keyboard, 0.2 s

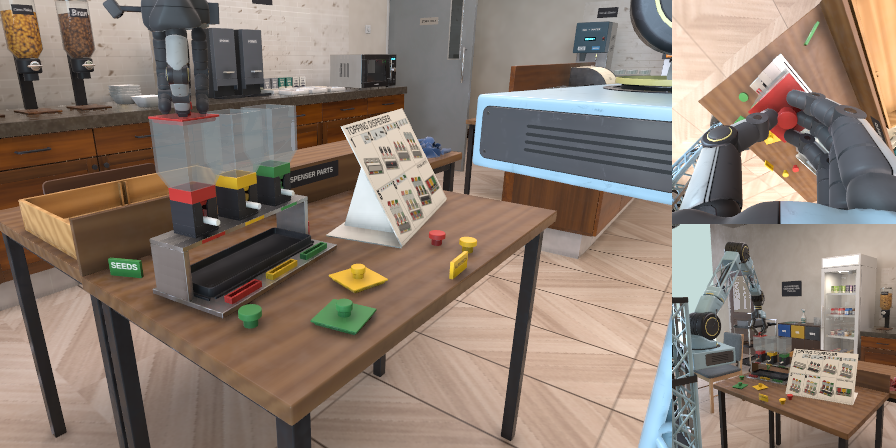R -253 67 818, -4 100 2, -22 -3 97, 22, tips 0 -19 174, 30 12 176, 0 26 178, -30 12 176. Base. Camera 409, 0 33 95, 100 1 0

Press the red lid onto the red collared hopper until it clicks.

> r13 x2 thumb 0 -10 3 index 0 2 0 middle 0 11 3 ring 0 2 0
